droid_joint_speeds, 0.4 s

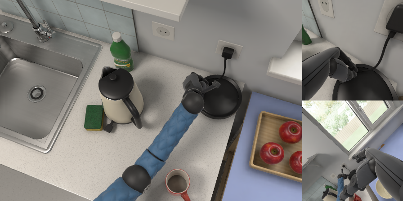R joints 74 40 -32 127 -107 57 -73, 438 -37 415, -11 98 -16, 99 10 -1, 96, tips 17 -13 122, 29 106 124, 6 107 125, -18 107 121. L joints 59 20 18 54 -23 -70 86, 695 599 50, 62 -3 -79, 13 -98 14, 0, tips 14 -41 123, 24 -51 125, 6 -43 72, -13 -40 64. Torso joints 356. Camera 348 194 1114, 12 38 -92, 91 -41 -5

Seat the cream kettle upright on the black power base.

[0.00, 0.00, 0.00, 0.00, 0.00, 0.00, 0.00, 0.00, 0.000, 0.000, 0.000, 0.000, 0.000, 0.000, 0.000, 0.000, 0.000, 0.000, 0.000, 0.000, 0.00, 0.00, -0.04, -0.12, 0.04, 0.31, -0.01, 0.83, 0.002, 0.039, -0.001, 0.003, -0.039, -0.001, 0.000, 0.000, 0.006, 0.000, 0.000, 0.009, 0.000]
